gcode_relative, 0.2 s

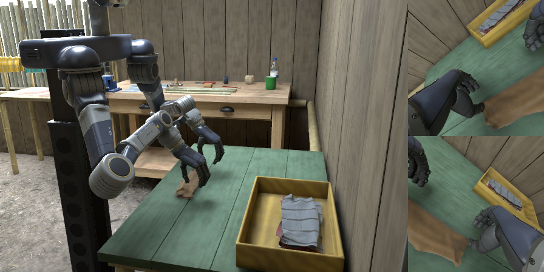R 359 -45 67, -5 8 -100, 100 5 -5, 35, tips 15 22 124, 21 72 125, 4 72 125, -12 73 122, -28 75 109. L 362 149 67, -5 -7 -100, -100 6 4, 36, tips 15 -21 125, 21 -72 125, 4 -72 125, -13 -73 122, -28 -75 109. Base. Camera 681 -1103 580, -25 92 -30, 97 25 -2

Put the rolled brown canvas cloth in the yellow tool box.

T1 G91 G1 X-11.5 Y3.8 Z-11.4 A0.0 B0.0 C0.0 S35.3
T2 G91 G1 X-11.6 Y3.8 Z-11.3 A0.0 B0.0 C0.0 S36.2
